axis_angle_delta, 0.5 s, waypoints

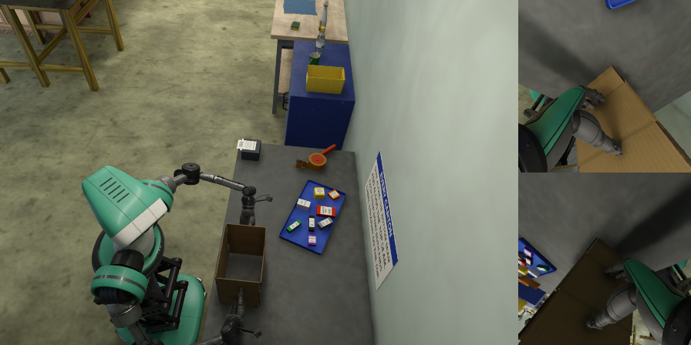R 493 -114 943, 0 100 -2, 4 -2 -100, 96, tips 16 -9 123, 21 103 125, 4 106 126, -13 106 121, -28 102 103. L 493 178 942, 1 -100 -4, -4 -5 100, 94, tips 15 9 124, 21 -98 126, 4 -104 125, -12 -95 121, -28 -96 106. Base. Camera 576 -704 2457, -4 65 -76, 100 9 3

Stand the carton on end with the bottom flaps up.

right position: 0.0 -2.3 0.6; rotation: -0.97 0.04 0.22 0.2; thumb: -0.1 0.2 0.0; index: 0.0 0.2 0.0; middle: 0.1 -0.1 -0.1; ring: 0.0 0.0 0.0; little: 0.0 0.1 0.0
left position: -0.1 2.4 0.6; rotation: -0.98 -0.18 0.05 0.3; gripper: 9.3; thumb: 0.1 -0.1 0.0; index: 0.0 -0.2 0.0; middle: 0.0 0.3 0.0; ring: 0.0 -0.3 0.0; little: 0.0 -0.2 -0.1
